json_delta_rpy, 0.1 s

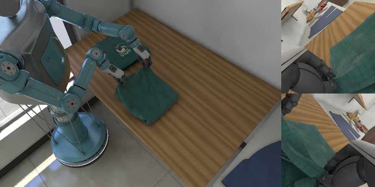R 437 -3 923, 10 -5 -99, 89 -45 12, 1, tips 16 44 123, 19 60 125, 4 61 123. L 573 129 918, 10 -7 -99, -80 59 -12, 0, tips 16 -44 123, 22 -57 126, 5 -53 124. Base. Camera 612 -790 1888, -5 59 -80, 100 1 -6

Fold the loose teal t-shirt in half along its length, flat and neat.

{"right": {"position": {"x": -1.8, "y": 0.8, "z": -4.5}, "rotation": {"roll": 0.4, "pitch": 0.5, "yaw": 0.0}, "grip": 0.00}, "left": {"position": {"x": -1.5, "y": 1.7, "z": -4.6}, "rotation": {"roll": 0.6, "pitch": 0.2, "yaw": 0.0}}}
